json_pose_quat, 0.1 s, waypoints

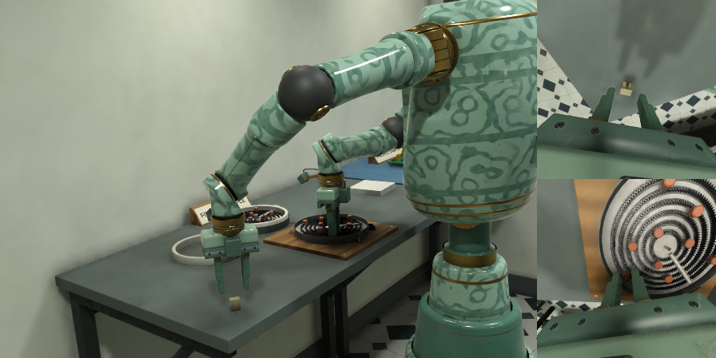R 326 77 46, -1 0 -100, 13 -99 0, 18. L 364 490 54, 1 0 -100, -72 -69 -1, 40. Base. Camera -312 1421 551, 51 -83 -23, -86 -51 -7
{"right": {"position": [0.326, 0.077, 0.046], "rotation": [0.001, 0.998, 0.067, -0.006], "gripper": 0.018}, "left": {"position": [0.364, 0.490, 0.054], "rotation": [0.002, -0.919, 0.393, -0.002], "gripper": 0.040}, "base": [0.000, 0.000, 0.000]}

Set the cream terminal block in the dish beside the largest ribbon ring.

{"right": {"rotation": [0.002, 0.998, 0.065, -0.006]}, "left": {"position": [0.363, 0.490, 0.033], "rotation": [0.000, -0.922, 0.387, -0.004]}, "base": [0.000, -0.001, 0.000]}
